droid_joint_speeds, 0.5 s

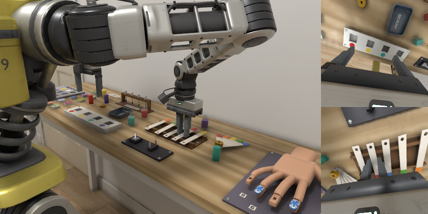R joints 99 43 -124 108 87 -61 70, 406 -196 28, 0 0 -100, 11 99 0, 17. L joints 85 58 -91 128 -95 88 -110, 341 199 118, 0 0 -100, 0 -100 0, 110. Torso joints 401. Base. Camera -247 -576 377, 76 56 -33, 59 -81 1

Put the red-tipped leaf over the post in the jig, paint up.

[0.11, 0.05, 0.06, 0.17, 0.05, -0.12, 0.49, 0.87, 0.00, 0.00, 0.00, 0.00, 0.00, 0.00, 0.00, 0.00, 0.000, 0.000, 0.000, 0.000]
